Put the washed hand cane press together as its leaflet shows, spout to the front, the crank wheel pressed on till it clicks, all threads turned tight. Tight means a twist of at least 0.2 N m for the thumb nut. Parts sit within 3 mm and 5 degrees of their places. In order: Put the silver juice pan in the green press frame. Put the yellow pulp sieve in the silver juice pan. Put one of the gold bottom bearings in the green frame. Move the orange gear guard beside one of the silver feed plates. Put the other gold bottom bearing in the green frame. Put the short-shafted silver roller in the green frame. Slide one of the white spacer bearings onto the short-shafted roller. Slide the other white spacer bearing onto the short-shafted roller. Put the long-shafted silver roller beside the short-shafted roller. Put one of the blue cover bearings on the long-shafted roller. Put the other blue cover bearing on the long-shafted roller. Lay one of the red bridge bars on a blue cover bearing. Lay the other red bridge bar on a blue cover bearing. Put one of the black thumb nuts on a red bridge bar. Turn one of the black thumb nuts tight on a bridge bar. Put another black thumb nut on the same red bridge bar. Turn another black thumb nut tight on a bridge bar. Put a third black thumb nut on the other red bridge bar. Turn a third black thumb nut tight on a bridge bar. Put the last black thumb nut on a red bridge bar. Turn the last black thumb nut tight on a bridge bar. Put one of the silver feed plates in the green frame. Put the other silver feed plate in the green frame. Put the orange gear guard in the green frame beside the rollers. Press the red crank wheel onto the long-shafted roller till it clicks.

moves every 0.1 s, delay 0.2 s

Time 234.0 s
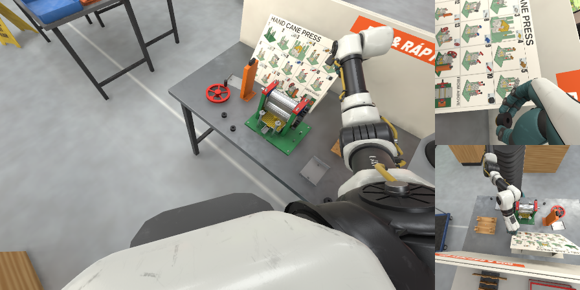C561 R625627401540591499493504600017t515531624i524562624m506565625r490543556l478541551e590596301

B512514500
B506507500
hold
hold
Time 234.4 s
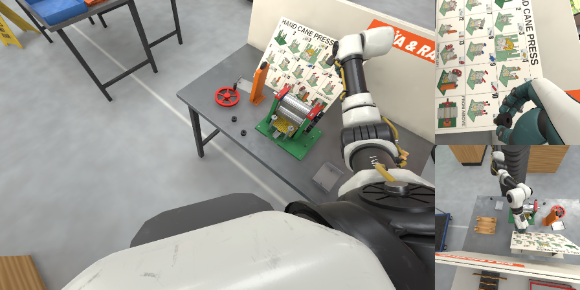C561 R626627401540591499493504600017t515531624i524562624m506565625r490543556l478541551e589596301

hold
hold
R494497499
R485497496500497500500
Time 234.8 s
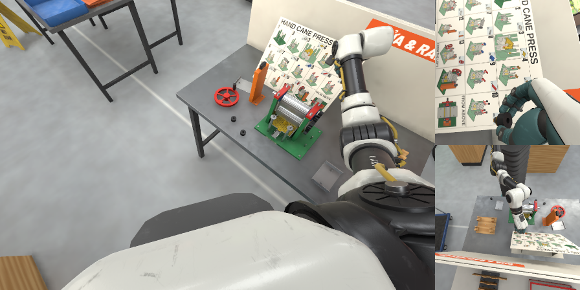C561 R624627402540592500492504600017t515531624i524562624m506565625r490543556l478541551e586596303

R474497494500493501500t502519494i498491497
R461495492501489502500
R452495490501487503500t502521493i498490497m500489496
R446495489501486503500t502524492i498489497m500488495
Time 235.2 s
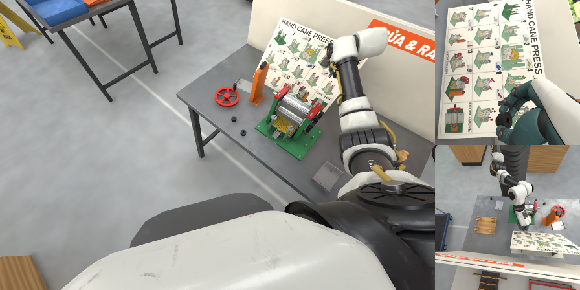C561 R617627400539592503485503599017t515531624i524562624m506565625r490543556l478541551e587598300

R443495489500485503500t503526490i498487496m499486494
R442496489500484503500t503527489
R444496490500485503500t503525490
R448496491500486503500t502523492i498489496m500487495
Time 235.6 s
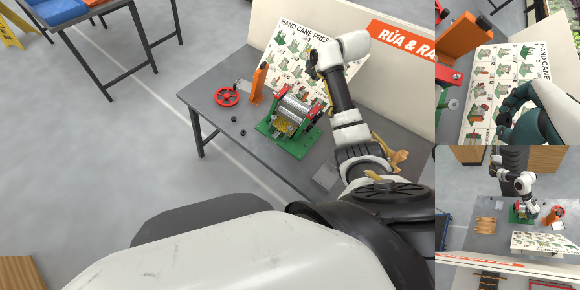C561 R593625396534593512464501593017t515531624i524562625m506565625r490543556l478541551e587604294

R456497492500488502500t502521492m500488495
R472504494500493502500
R488511497500497501500t500513496i498493498m500492497
R497509499t500512496i498494498m501493497
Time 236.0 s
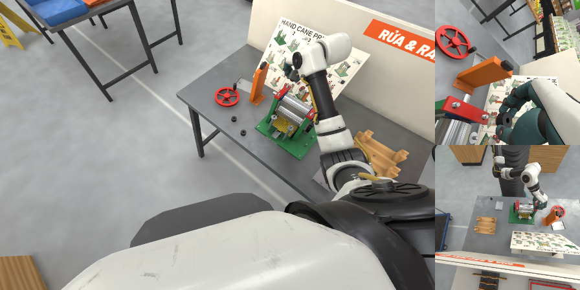C561 R573625393529594518447500585017t516531624i524562625m506565625r490543556l478541551e580610293

hold
hold
Rt500515495i499493497
Rt501518495i499492497m499491497
